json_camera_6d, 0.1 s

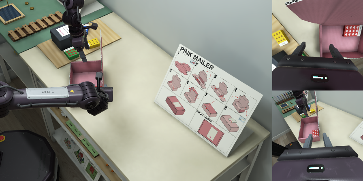R -148 -12 1503, -4 -29 96, 100 -1 4, 36. L -244 -181 1801, 20 68 71, -4 73 -69, 84. Base. Camera 2090, 0 -69 -73
{"right": {"position": [-0.148, -0.012, 1.503], "rotation": [0.005, -0.958, -0.288, 0.999, -0.007, 0.042], "gripper": 0.036}, "left": {"position": [-0.244, -0.181, 1.801], "rotation": [0.978, -0.108, -0.176, -0.043, 0.726, -0.687], "gripper": 0.084}, "base": [0.000, 0.000, 0.000]}

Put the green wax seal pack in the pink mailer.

{"right": {"position": [-0.148, -0.012, 1.504], "rotation": [0.006, -0.958, -0.287, 0.999, -0.007, 0.043], "gripper": 0.036}, "left": {"position": [-0.244, -0.208, 1.823], "rotation": [0.962, 0.009, -0.274, -0.199, 0.711, -0.674], "gripper": 0.080}, "base": [0.000, 0.000, 0.000]}
